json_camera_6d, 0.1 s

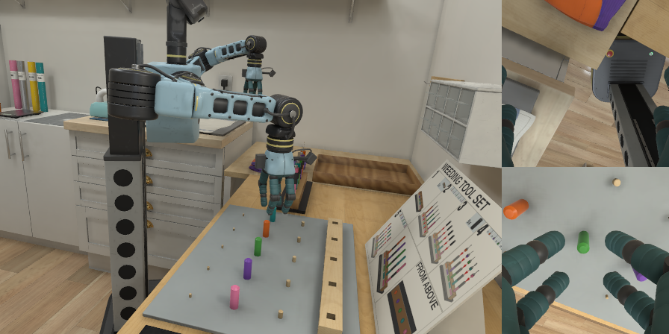R 56 88 831, -6 95 30, 26 31 -91, 29, tips 19 -23 131, 19 22 131, -19 23 131, -19 -22 132. L 5 -280 1477, -7 95 29, 21 30 -93, 112, tips 19 66 131, 19 -66 131, -19 -66 131, -19 66 131. Base. Camera 466, 6 -95 -29
{"right": {"position": [0.056, 0.088, 0.831], "rotation": [0.963, -0.024, 0.268, 0.263, 0.307, -0.915], "gripper": 0.029, "thumb": [0.019, -0.023, 0.131], "index": [0.019, 0.022, 0.131], "middle": [-0.019, 0.023, 0.131], "ring": [-0.019, -0.022, 0.132]}, "left": {"position": [0.005, -0.280, 1.477], "rotation": [0.976, 0.002, 0.217, 0.207, 0.300, -0.931], "gripper": 0.112, "thumb": [0.019, 0.066, 0.131], "index": [0.019, -0.066, 0.131], "middle": [-0.019, -0.066, 0.131], "ring": [-0.019, 0.066, 0.131]}, "base": [0.000, 0.000, 0.000]}

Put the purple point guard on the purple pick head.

{"right": {"position": [0.013, 0.138, 0.780], "rotation": [0.960, -0.026, 0.278, 0.273, 0.299, -0.914], "gripper": 0.029, "thumb": [0.019, -0.023, 0.131], "index": [0.019, 0.022, 0.131], "middle": [-0.019, 0.023, 0.131], "ring": [-0.019, -0.023, 0.132]}, "left": {"position": [0.005, -0.280, 1.478], "rotation": [0.976, 0.002, 0.217, 0.207, 0.301, -0.931], "gripper": 0.112, "thumb": [0.019, 0.066, 0.131], "index": [0.019, -0.066, 0.131], "middle": [-0.019, -0.066, 0.131], "ring": [-0.019, 0.066, 0.131]}, "base": [0.000, 0.000, 0.000]}
